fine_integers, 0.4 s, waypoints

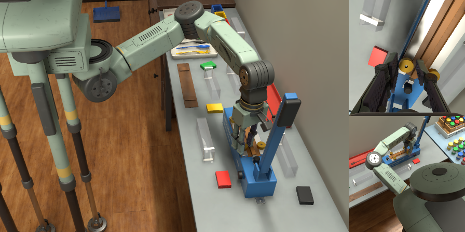R 658 -225 101, 0 0 -100, 91 41 0, 32. Base. Camera 354 -1019 921, 9 75 -66, 99 -11 1
65765,-22495,10084,-17097,-26326,34,3188,0,0,0

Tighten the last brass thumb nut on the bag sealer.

65740,-22502,10097,-2699,-31282,39,3189,5,10,1
